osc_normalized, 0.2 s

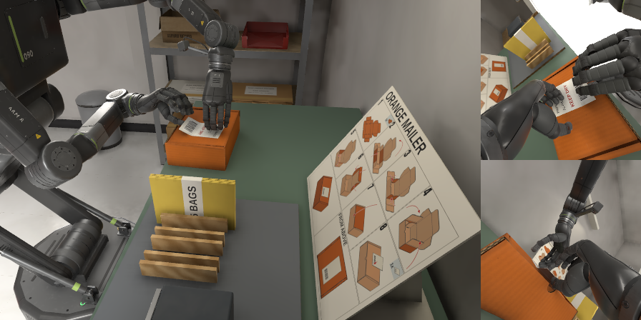R 462 -6 922, 80 -42 -42, 49 6 87, 27, tips 16 24 124, 21 65 125, 4 65 125, -13 66 121, -27 68 109. L 537 7 913, -3 23 -97, 1 97 23, 50, tips 15 -14 124, 21 -80 126, 4 -78 125, -13 -80 121, -27 -82 109. Base. Camera 702 -861 1370, -8 82 -56, 99 10 1

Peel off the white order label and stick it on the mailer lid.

[-0.004, 0.002, 0.002, 0.000, 0.000, 0.000, 0.52, -0.006, 0.002, -0.004, 0.000, 0.000, 0.000, 0.000, 0.000, 0.000, 0.000, 0.000, 0.000, 0.000, 0.000, 0.000, -0.004, 0.002, 0.002, 0.000, 0.000, 0.000, -0.24, 0.000, 0.000, 0.000, 0.000, 0.000, 0.000, 0.000, -0.010, -0.001, 0.000, 0.000, 0.000, 0.000, 0.000, 0.000, 0.000, 0.000, 0.000]
